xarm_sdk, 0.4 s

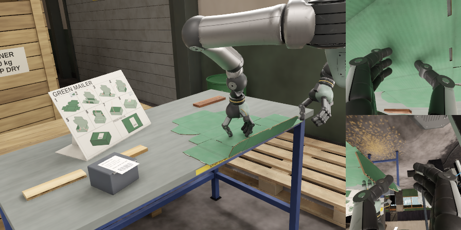R 324 -184 67, 2 67 -74, -100 3 1, 39, tips 0 -29 145, 23 27 147, 0 28 147, -23 28 147. L 520 24 24, 15 -18 -97, 52 85 -8, 44, tips 0 31 145, 23 -30 147, 0 -30 147, -23 -30 146. Base. Camera -277 969 541, 75 -58 -33, -63 -77 -8
right.set_servo_cartesian([323.7, -183.9, 67.1, 179.4, 42.3, -92.4])
right.set_gripper_position(266)
right.move_thumb(0.0, -29.3, 145.0)
right.move_index(23.0, 27.4, 146.7)
right.move_middle(0.0, 27.8, 146.9)
right.move_ring(-23.0, 27.8, 146.9)
left.set_servo_cartesian([519.9, 23.7, 24.1, -175.2, 12.7, 149.4])
left.set_gripper_position(296)
left.move_thumb(0.0, 31.3, 145.1)
left.move_index(23.0, -29.7, 146.8)
left.move_middle(0.0, -30.4, 146.5)
left.move_ring(-23.0, -29.9, 146.2)
base.move(0.0, 0.0, 0.0)

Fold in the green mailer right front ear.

right.set_servo_cartesian([339.9, -179.4, 43.7, 180.0, 41.2, -92.4])
right.set_gripper_position(268)
right.move_thumb(0.0, -29.8, 144.9)
right.move_index(23.0, 27.9, 146.6)
right.move_middle(0.0, 28.3, 146.9)
right.move_ring(-23.0, 28.4, 146.9)
left.set_servo_cartesian([519.3, 23.9, 13.1, -174.0, 12.5, 149.4])
left.set_gripper_position(340)
left.move_thumb(0.0, 37.0, 146.9)
left.move_index(23.0, -31.4, 146.8)
left.move_middle(0.0, -30.0, 146.4)
left.move_ring(-23.0, -30.3, 146.3)
base.move(0.1, 0.0, 0.0)
